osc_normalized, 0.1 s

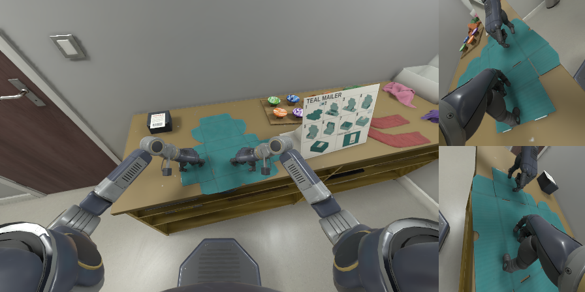R 465 -114 807, 2 -1 -100, 36 93 0, 39, tips 15 9 114, 15 83 115, 6 43 75, -10 40 66, -22 39 60. L 463 120 807, 1 -1 -100, -33 94 -1, 37, tips 13 -11 114, 15 -82 115, 6 -44 75, -10 -40 66, -22 -39 60. Base. Head -1 51. Camera 105 -3 1417, 63 0 -78, -1 -100 0

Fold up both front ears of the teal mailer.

[0.001, -0.015, 0.040, 0.001, 0.001, 0.007, 0.19, 0.000, 0.000, 0.000, 0.000, 0.000, 0.000, 0.000, 0.000, 0.000, 0.000, 0.000, 0.000, 0.000, 0.000, 0.000, -0.007, -0.003, 0.039, -0.007, 0.005, 0.006, -0.01, 0.000, 0.000, 0.000, 0.000, 0.000, 0.000, 0.000, 0.000, 0.000, 0.000, 0.000, 0.000, 0.000, 0.000, 0.000, 0.000, 0.000, 0.000, 0.000, 0.000]
